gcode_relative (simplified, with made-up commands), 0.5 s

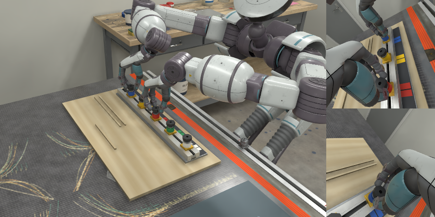R 690 -205 95, 2 -1 -100, 56 -83 2, 23, tips 21 35 153, 34 79 155, 9 78 155. L 690 15 95, 2 -3 -100, -30 95 -3, 23, tips 22 -36 153, 34 -78 155, 8 -79 154. Base. Camera 1296 1041 806, -45 -73 -52, -85 52 1

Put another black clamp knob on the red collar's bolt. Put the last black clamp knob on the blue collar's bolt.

T1 G91 G1 X0.5 Y0.4 Z0.5 A-0.5 B-0.2 C-43.1 S7.8
T1 M100 (thumb) -0.4 -5.3 1.3
T1 M100 (index) 0.7 2.1 0.4
T1 M100 (middle) 0.5 2.1 0.9
T2 G91 G1 X0.4 Y1.2 Z-0.1 A0.0 B0.1 C-38.7 S7.4
T2 M100 (thumb) -1.4 5.1 1.2
T2 M100 (index) 0.3 -2.3 0.6
T2 M100 (middle) 0.1 -1.6 0.1
